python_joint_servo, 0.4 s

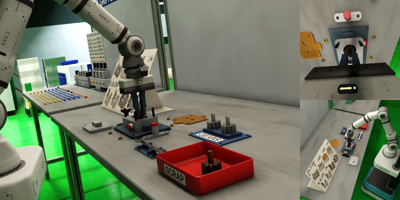R joints -21 23 112 0 45 -84, 507 173 67, 0 0 -100, -96 -27 0, 11. Torso joints 442. Camera 355 -971 301, 16 97 -17, 97 -18 -13
arm.servo_j([-0.370, 0.400, 1.957, 0.003, 0.782, -1.472])
arm.gripper.move(0.011)
torso.move(0.442)

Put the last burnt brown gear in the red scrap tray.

arm.servo_j([-0.369, 0.378, 1.944, 0.003, 0.819, -1.472])
arm.gripper.move(0.000)
